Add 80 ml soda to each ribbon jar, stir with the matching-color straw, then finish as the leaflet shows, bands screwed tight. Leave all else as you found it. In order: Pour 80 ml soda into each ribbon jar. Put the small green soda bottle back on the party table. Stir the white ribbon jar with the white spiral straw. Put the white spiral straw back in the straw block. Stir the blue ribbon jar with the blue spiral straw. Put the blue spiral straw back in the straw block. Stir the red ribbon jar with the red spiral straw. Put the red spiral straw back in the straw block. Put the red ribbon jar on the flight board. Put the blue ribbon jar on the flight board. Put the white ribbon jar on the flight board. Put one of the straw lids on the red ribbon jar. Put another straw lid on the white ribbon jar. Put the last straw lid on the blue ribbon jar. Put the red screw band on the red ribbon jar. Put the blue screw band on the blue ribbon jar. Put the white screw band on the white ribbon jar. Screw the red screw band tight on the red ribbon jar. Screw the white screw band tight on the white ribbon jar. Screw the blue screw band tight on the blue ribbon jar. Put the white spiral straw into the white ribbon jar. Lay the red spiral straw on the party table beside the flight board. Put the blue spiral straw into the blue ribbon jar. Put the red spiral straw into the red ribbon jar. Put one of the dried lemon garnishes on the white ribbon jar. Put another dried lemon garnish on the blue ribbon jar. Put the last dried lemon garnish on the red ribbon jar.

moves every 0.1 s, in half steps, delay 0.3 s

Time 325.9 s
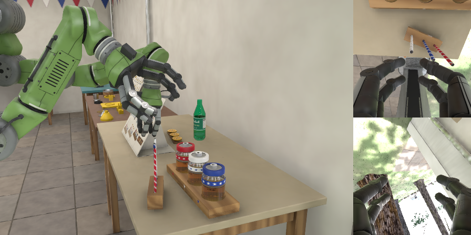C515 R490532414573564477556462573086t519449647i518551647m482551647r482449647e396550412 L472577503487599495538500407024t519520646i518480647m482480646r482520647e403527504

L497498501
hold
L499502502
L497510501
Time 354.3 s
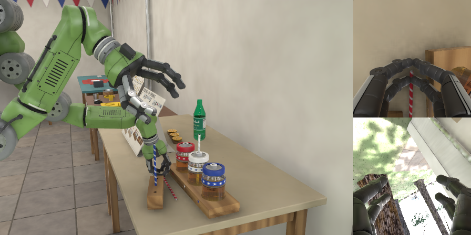C515 R490532414573564477556462573086t518449647i518551647m482551647r482449647e396550412 L480630536521595523592473527000t518507646i518494646m482492646r482505645e392555509

L481506531
L475504539500496500500
L469504540502492501500
L467506541502490501500
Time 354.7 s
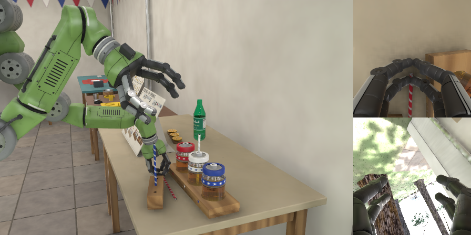C515 R490532413573564477556462573086t518449647i518551647m482551647r482449647e396550412 L479631539522595523592472528000t518507646i518494646m482492646r482505645e392555510

L464506537500490500500
L461504536499488502500
L458504532501486503500
L460506528502486501500
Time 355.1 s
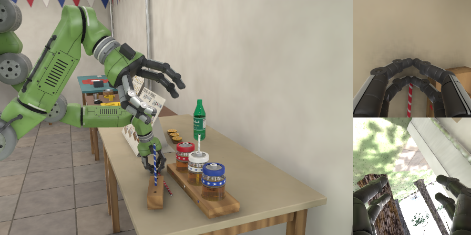C515 R490532414573564477556462573086t518449647i518551647m482551647r482449647e396550412 L473631547521595524590472533000t518507646i518494646m482492646r482505645e388556511

L459506526502486501500
L461506522501488503500
L471506516501492503500
L481506510501494503500
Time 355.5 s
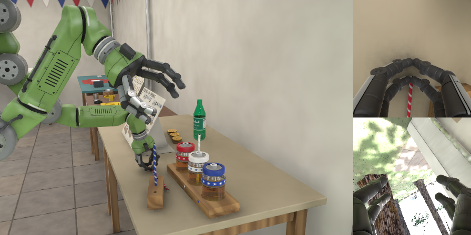C515 R490532414573564477556462573086t519449647i518551647m482551647r482449647e396550412 L466631554519595526586471541000t518507646i518494646m482492646r482505645e383557512

hold
hold
R513518509497494510500t500504500i500498500m500498500r500501500 L493494501
R531540519493486521500t500509500i500493500m500492500r500507500 L493478501
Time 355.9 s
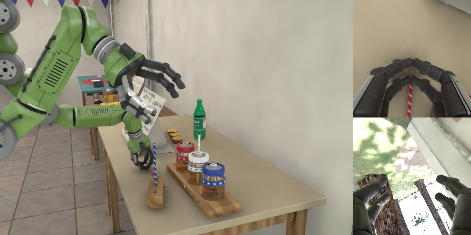C515 R490532414573564477556462573086t518449647i518551647m482551647r482449647e396550412 L461631557517595527584472546000t518507646i518494646m482492646r482505645e380558512

R548560530490480531500t500513500i500488500m500488500r500511500 L499458502500500500500
R554572538489480537500t500509500i500488500m500488500r500511500 L503444504501500498500
R550578547490488536500t500505500i500488500m500488500r500512500 L504430505500500496500
R540576557492498528500t500505500i500488500m500488500r500512500 L509414509501500494500
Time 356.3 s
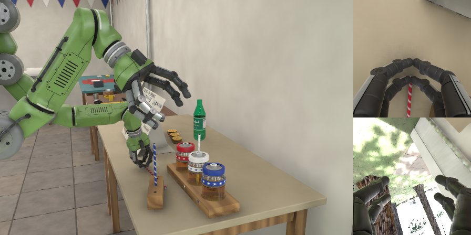C515 R494539417567571480555471578076t518455647i518547647m482547646r482452647e400550413 L461628557516595527584472546000t518507646i518494646m482492646r482505645e380558511

R527572569494510520500t500510500i500488500m500488500r500512500 L509402514501500494500
R514570580493522512500t500512500i500488500m500488500r500512500 L509394516500500491500
R507568588494528508500t500512500i500489500m500489500r500512500 L510392519498500490500
R504566590494530506500t500506500i500495500m500495500r500506500 L512392520500500491500
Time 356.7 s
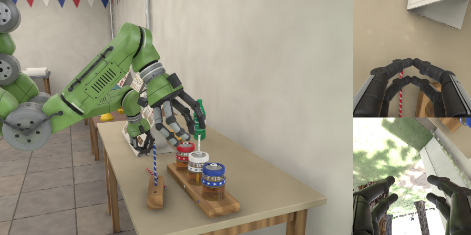C515 R505556428549584477555490583053t518464647i518533647m482533647r482466647e413546418 L462611558520594527583469546000t518507646i518494646m482492646r482505645e378556511

R499558588496526507500t500506500i500496500m500495500r500505500 L513390518501498489500
R490550587500520509500t500504499i500495499m500495499r500505499 L513390518501498489500
R479538586504512509500t500509497i500486496m500487496r500514496 L513390518500500491500
R466528584510504512500t500503499i500497499m500497499r500504499 L511390517500500491500
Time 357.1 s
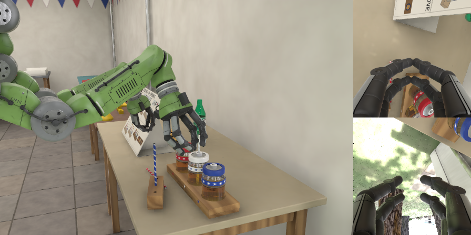C515 R506571446537586464572499570030t518476647i518522647m482522647r482478647e422545428 L465588562527592528581462546000t518507646i518494646m482492646r482505645e381553513

R453514584514494516500t500499501i500503501m500503501r500497501 L510390515501500489500
R444502583517486518500 L512390516501500489500
R437492580522478518500 L512394516500500491500
R434488576525474520500 L512396516500500491500
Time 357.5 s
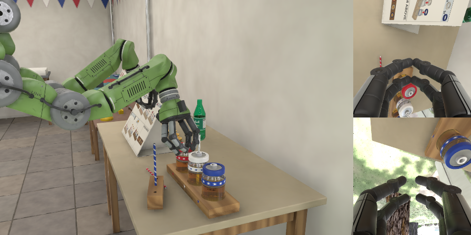C515 R501579465526590464577504564015t518483645i518514645m482514645r482486645e427541439 L469564567535590528577456546000t518507646i518494646m482492646r482505645e386546517

R442488566524476519500 L510408512500500491500
R453488554518480517500 L509426509500498491500
R468492535512486511500 L506450506
R478494520508492506500 L503468504501500498500t500498499
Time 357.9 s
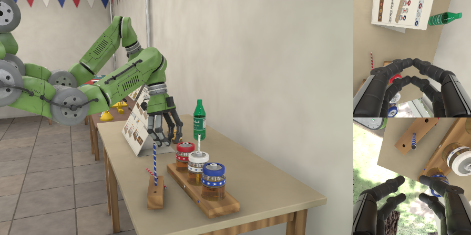C515 R488578483517597482565503576024t518480647i518520647m482520646r482480647e425540442 L472541571541587528573450546000t518507646i518494646m482492646r482505645e393537522

R489496508 L500484500
R496498500
R499498497502500501500
L497498496
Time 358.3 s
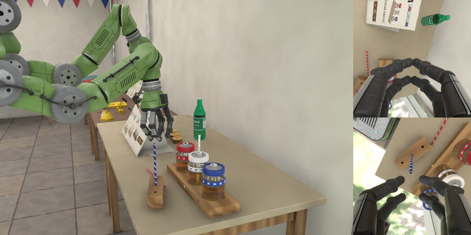C515 R482577491512599491558501582024t518480647i518520647m482520646r482480647e424539444 L473532572544585529572448546000t518507646i518494646m482492646r482505645e397531525

hold
R497500496
hold
L498498495
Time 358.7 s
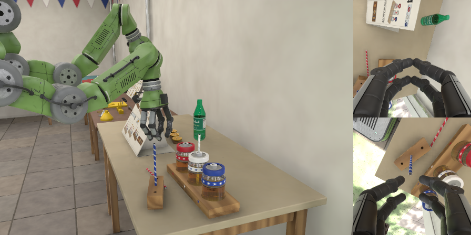C515 R482577491511599491557501582024t518480647i518520647m482520646r482480647e424539444 L473532572544585529572448546000t518507646i518494646m482492646r482505645e397531526

L499498493
hold
hold
hold
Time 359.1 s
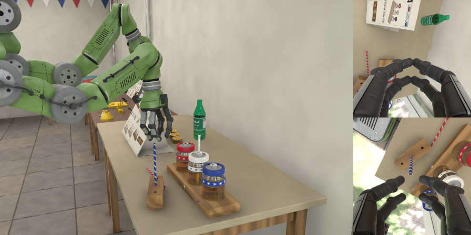C515 R482577491511599491557501582024t518480647i518520647m482520646r482480647e424539444 L473532572544585529572448546000t518507646i518494646m482492646r482505645e397531525

R499508497
R497520496
R497530496
R497534496
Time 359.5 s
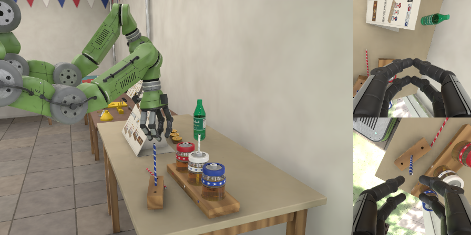C515 R482577491511599492557501582024t518480647i518520647m482520646r482480647e424539444 L473532572544585529572448546000t518507646i518494646m482492646r482505645e397531525

R497528496
R496518498
hold
hold
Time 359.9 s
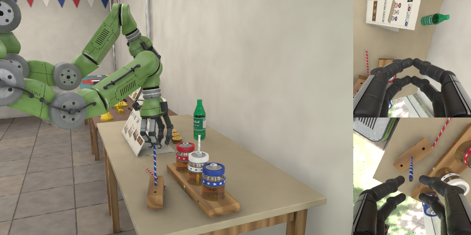C515 R481584491511599491558501582024t518480647i518520647m482520646r482480647e423542443 L473532572544585529572448546000t518507646i518494646m482492646r482505645e397531525

hold
hold
hold
hold
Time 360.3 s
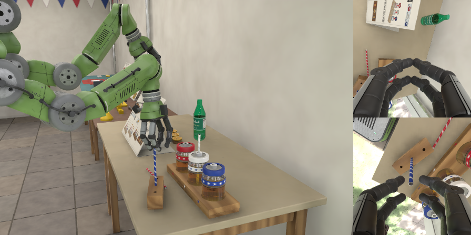C515 R481585491511599491558501582024t518480647i518520647m482520646r482480647e422544442 L473532572544585529572448546000t518507646i518494646m482492646r482505645e397531525

R497498494
R495498493
hold
hold
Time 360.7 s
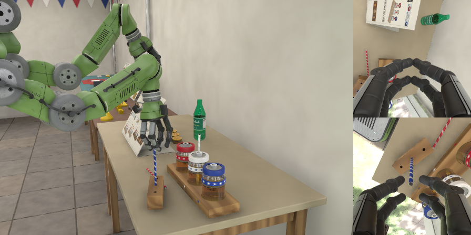C515 R481585491511599491557501582024t518480647i518520647m482520646r482480647e422544442 L473532572544585529572448546000t518507646i518494646m482492646r482505645e397531525

hold
Rt500505500i500495500m500495500r500506500
hold
Rt500505500i500495500
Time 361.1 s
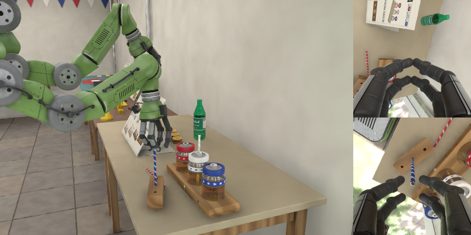C515 R481585490511599492557501582024t518480647i518520647m482520646r482480647e422544442 L473532572544585529572448546000t518507646i518494646m482492646r482505645e397531525

Rt500505500i500495500m500495500r500506500 Lr500496499
Rt500505500i500495500m500495500r500506500
Rt500505500i500495500m500495500r500506500
Rt500505500i500495500m500495500r500506500
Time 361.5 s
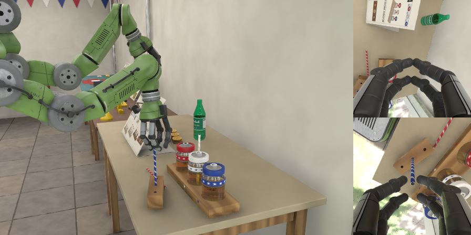C515 R481585490511599491557501582014t518485647i518515647m482516646r482485647e422544442 L473532572544585529572448546000t518507646i518494646m482492646r482505645e397531525

Rt500505500i500495500m500495500r500506500
Rt500500499i500499500m500495500
Rm500495500
Rt500505498i500493497m500496498r500505497 Lr500497499
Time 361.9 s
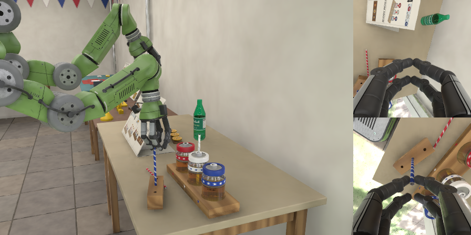C515 R481585490511599491557501582005t519490647i518511647m482510647r482492647e422544442 L473532572544585529572448546000t518507646i518494646m482491646r482504646e397531525

Rt500509497i500489496m500492496r500509495
hold
Ri500490496
hold
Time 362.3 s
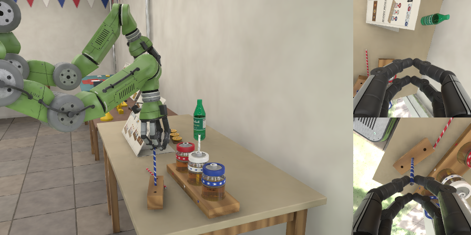C515 R481585490511599491557501582004t519491647i518510647m482507647r482494647e422544442 L473532572544585529572448546000t518507646i518494646m482491646r482504646e397531525

hold
R499478497
R499454497
R499432497
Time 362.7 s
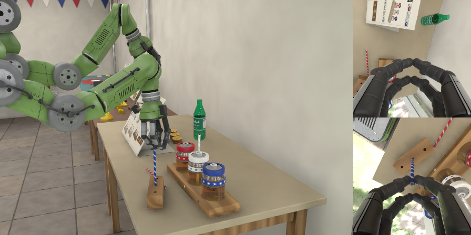C515 R481585490511599491557501582003t519492647i518510647m482507646r482495646e422544442 L473532572544585529572448546000t518507646i518494646m482491646r482504646e397531525

R499422497
R505422498498500495500
R516430500495500488500
R532444499490500481500
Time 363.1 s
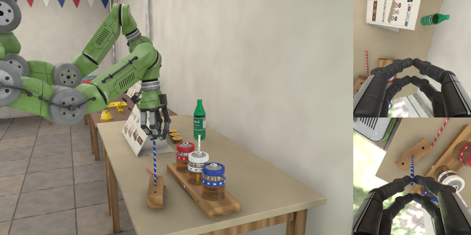C515 R481574490511599492557500582003t519492647i518510647m482507646r482495646e423540443 L473532572544585529572448546000t518507646i518494646m482491646r482504646e397531525

R548454496487500477500
R558460485485500481500
R564462473486502488500
R570462458488506498500
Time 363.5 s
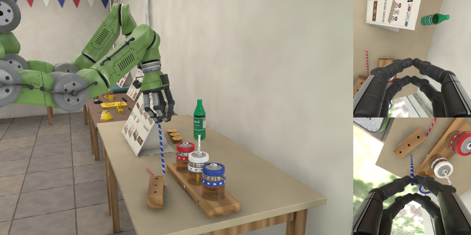C515 R487561490522597487557498582003t519492647i518510647m482507646r482495646e424532446 L473532572544585529572448546000t518507646i518494646m482491646r482504646e397531525

R573460448488508505500
R575460449492508507500
R575462456498510508500
R573464473506516510500
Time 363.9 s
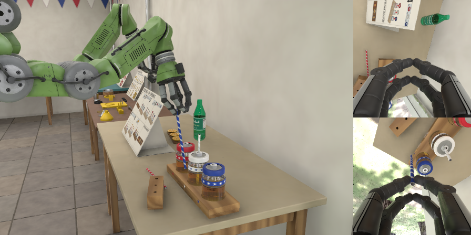C515 R502553484526594476560504580003t519492647i518510647m482507646r482495646e431525449 L473532572544585529572448546000t518507646i518494646m482491646r482504646e397531525

R569466489515520510500
R567470502525524509500
R561478510528524506500
R537498506520516504500
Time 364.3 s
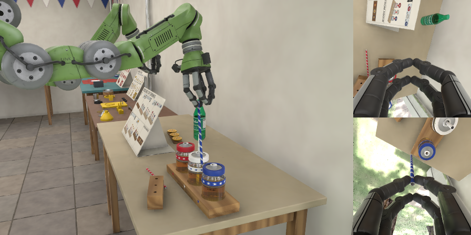C515 R518545476516595474567509574003t519492647i518510647m482507646r482495646e446512450 L473532572544585529572448546000t518507646i518494646m482491646r482504646e397531525

R512516502511508501500
R500514500
Re491476495
Re491472495
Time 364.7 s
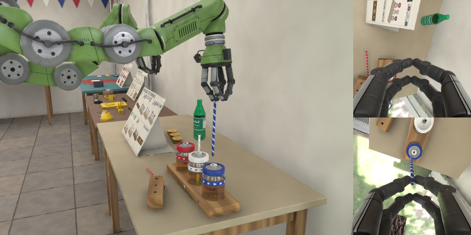C515 R529543478507599487577503564003t519492647i518510647m482507646r482495646e459502449 L473532572544585529572448546000t518507646i518494646m482491646r482504646e397531525

R495500497501498498500
hold
hold
Rt500506498i500489496
